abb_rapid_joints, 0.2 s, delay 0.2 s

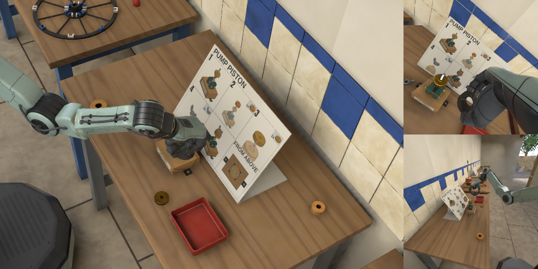R joints 55 49 72 29 -96 -43, 569 -512 194, 0 1 -100, 100 -3 0, 50, tips 19 21 149, 31 91 150, 8 90 150, -13 51 67. Torso joints 643. Base. Camera 34 -1309 1469, 37 50 -78, 84 -54 5
MoveAbsJ [55.3,48.8,72.5,29.2,-96.5,-43.3], vmax, fine, tool0;
g_MoveTo 50.4;
Set_thumb [19.1,21.0,148.5];
Set_index [30.5,90.8,149.7];
Set_middle [7.9,90.3,149.9];
Set_ring [-13.5,51.3,67.0];
Set_torso [642.9];
Set_base [0.0,0.0,0.0];

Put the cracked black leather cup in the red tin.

MoveAbsJ [57.2,46.0,71.0,21.5,-86.4,-33.8], vmax, fine, tool0;
g_MoveTo 35.6;
Set_thumb [19.6,33.6,146.7];
Set_index [29.7,84.2,148.9];
Set_middle [7.9,83.8,147.8];
Set_ring [-13.5,51.4,66.9];
Set_base [0.1,0.0,0.0];
